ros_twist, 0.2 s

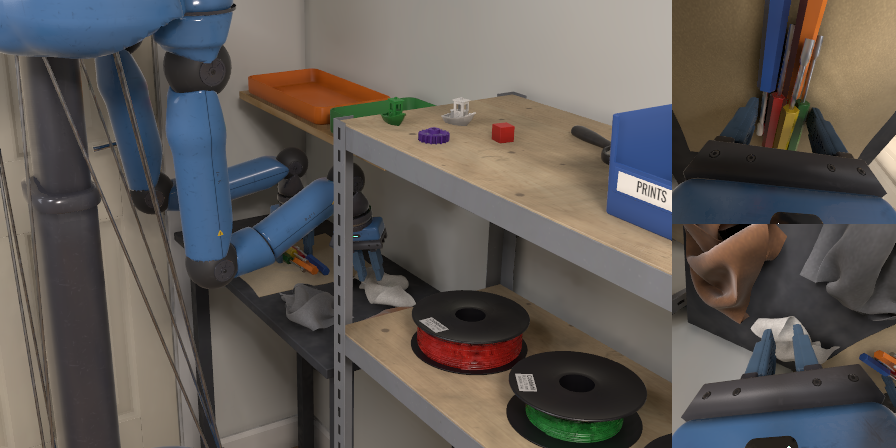R 452 -187 83, 27 0 -96, -65 74 -18, 27. L 434 128 16, 0 0 -100, -100 2 0, 68. Base. Camera -527 -1724 899, 47 81 -36, 86 -50 0

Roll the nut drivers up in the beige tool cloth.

right_twist: {linear: {x: 0.007, y: 0.025, z: -0.002}, angular: {x: 0.03, y: 0.01, z: -0.11}}
right_gripper: {position: 0.038}
left_twist: {linear: {x: -0.001, y: 0.001, z: 0.034}, angular: {x: -0.01, y: -0.02, z: 0.00}}
left_gripper: {position: 0.068}
cmd_vel: {linear: {x: 0.000, y: 0.000}, angular: {z: 0.00}}
